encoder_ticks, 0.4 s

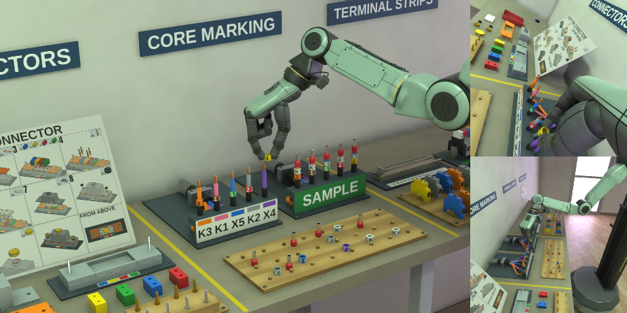R joints -4 32 74 29 -82 -45, 717 153 169, -4 3 -100, 62 79 0, 1, tips 19 42 148, 22 70 150, 8 54 76, -13 52 68. Torso joints 761. Base. Camera -477 1261 804, 71 -60 -37, -65 -76 -3
2006,2414,2885,2374,1114,1533,1,19,42,148,22,70,150,8,54,76,-13,52,68,761,0,0,2048

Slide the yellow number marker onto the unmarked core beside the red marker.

2009,2434,2839,2378,1142,1515,0,21,57,143,24,56,145,8,54,76,-13,52,68,761,0,0,2048
